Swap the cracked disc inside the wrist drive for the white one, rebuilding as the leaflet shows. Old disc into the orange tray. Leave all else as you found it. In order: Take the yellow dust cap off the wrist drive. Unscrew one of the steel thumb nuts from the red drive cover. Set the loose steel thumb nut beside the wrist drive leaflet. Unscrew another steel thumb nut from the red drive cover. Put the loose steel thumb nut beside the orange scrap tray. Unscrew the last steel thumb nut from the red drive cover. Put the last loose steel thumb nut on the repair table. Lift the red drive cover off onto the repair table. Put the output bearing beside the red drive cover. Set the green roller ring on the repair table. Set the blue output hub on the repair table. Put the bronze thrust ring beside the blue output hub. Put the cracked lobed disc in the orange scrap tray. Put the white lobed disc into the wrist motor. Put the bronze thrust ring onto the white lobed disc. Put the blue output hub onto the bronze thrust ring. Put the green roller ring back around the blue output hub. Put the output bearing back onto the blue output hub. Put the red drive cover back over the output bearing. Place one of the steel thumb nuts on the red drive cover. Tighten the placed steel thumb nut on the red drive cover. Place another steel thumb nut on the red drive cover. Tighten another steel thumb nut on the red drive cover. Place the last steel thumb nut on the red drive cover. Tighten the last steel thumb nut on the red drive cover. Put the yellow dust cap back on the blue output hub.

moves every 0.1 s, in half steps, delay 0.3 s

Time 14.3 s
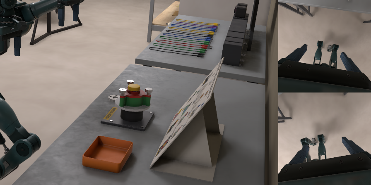C521 R391633649501600500462500408110e336611610 L434615731500600500462500407110e434594798

hold
R500496500 L500496500
R500486500e500486500 L500486500e500486500
R500474500e500472500 L500474500e500472500
R500462500e500462500 L500464500e500462500
R500454500e502458501 L500454500e498458499
R500450500e503456502 L500448500e498456496
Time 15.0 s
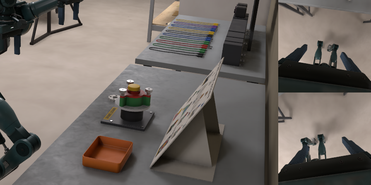C521 R391630649501600500462500408110e336608610 L434612731500600500462500407110e434590798

R500458500e502460501 L500458500e500460500
R500460500e500460500 L500460500e500460500
R500462500e500460500 L500462500e500460500
R500462500e500462500 L498462499e500462500
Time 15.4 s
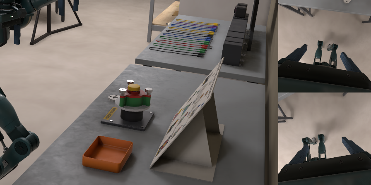C521 R391620649501600500462500408110e336599610 L434602731500600500462500407110e433581798

R500460500e500462500 L500462500e500462500
R500462500e500462500 L500462500e500462500
R500464500e500462500 L500462500e500462500
R500464500e500462500 L500464500e502462501
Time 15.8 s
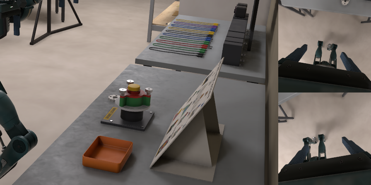C521 R391611648501600500462500408110e336590610 L434593731500600500462500407110e433573798

R500460500e500458500 L500460500e502460501
R500458500e500458500 L500458500e500458500
R500458500e500458500 L500458500e500458500
R500466500e498462499 L500466500e500462503
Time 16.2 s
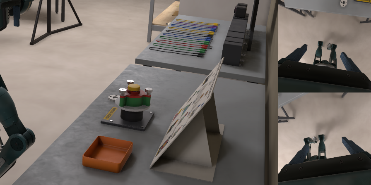C521 R391601649501600500462500408110e336582610 L434583731500600500462500407110e433564798

R500478500e497470498 L500478500e502470504
R500492500
hold
hold
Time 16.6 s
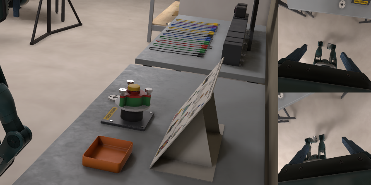C521 R391595649501600500462500408110e336574610 L434577731500600500462500407110e434556798

hold
hold
L500498500
B505498501
B513494502
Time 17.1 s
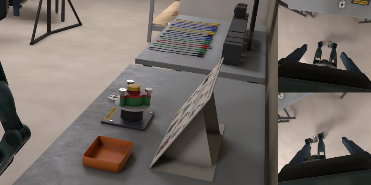C521 R391595649501600500462500408110e336573610 L434577731500600500462500407110e434556798

B523490504
B531487506
B540483507
B546480508
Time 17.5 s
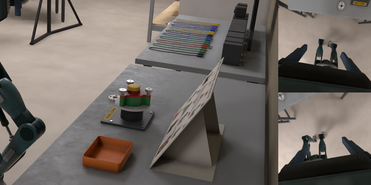C521 R396595645501600500462500407110e341573605 L438577728500600500463500407110e437555795

B552478509
B557476510
B560474510
B561474511
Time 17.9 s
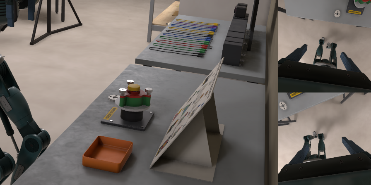C521 R413595631501600500465500406110e359573591 L454577715500600500465500406110e451555782

B561474511
B561474511
B559475510
B554477509
